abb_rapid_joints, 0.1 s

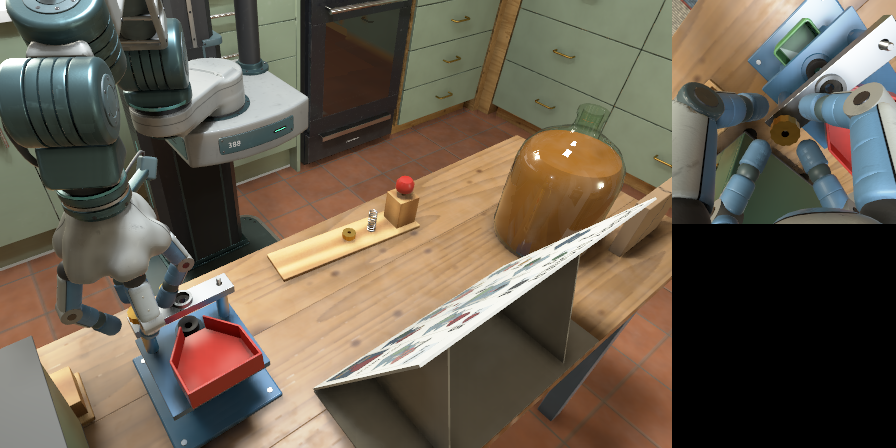R joints 57 -30 29 83 1 67 -28, 531 -338 906, 0 0 -100, 100 1 0, 42, tips 0 -31 157, 30 0 157, 0 30 157, -30 0 158. Torso joints 516. Base. Camera 931 -387 1354, -57 49 -66, 62 78 5
MoveAbsJ [56.6,-29.8,29.4,83.5,1.0,67.4,-28.0], vmax, fine, tool0;
g_MoveTo 41.5;
Set_thumb [0.0,-30.6,157.4];
Set_index [30.3,0.0,157.5];
Set_middle [0.0,29.9,157.2];
Set_ring [-30.3,0.0,157.8];
Set_torso [516.4];
Set_base [0.0,0.0,0.0];

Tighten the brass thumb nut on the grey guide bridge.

MoveAbsJ [58.7,-32.6,30.5,81.7,0.8,68.5,-56.2], vmax, fine, tool0;
g_MoveTo 41.6;
Set_thumb [0.0,-30.5,157.4];
Set_index [30.6,0.0,157.2];
Set_middle [0.0,30.3,157.4];
Set_ring [-30.2,0.0,157.8];
